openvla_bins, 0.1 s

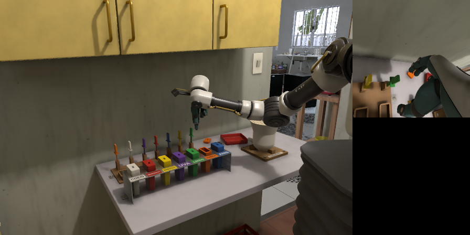R 92 29 1191, 4 95 30, 5 -30 95, 72, tips 15 3 124, 23 90 125, 6 90 125, -10 41 66, -22 39 60. Base. Camera 517, -3 -96 -28

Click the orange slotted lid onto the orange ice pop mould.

135 135 145 129 137 131 191 128 128 128 128 128 128 128 128 128 128 128 128 128 128 128 128 128 128
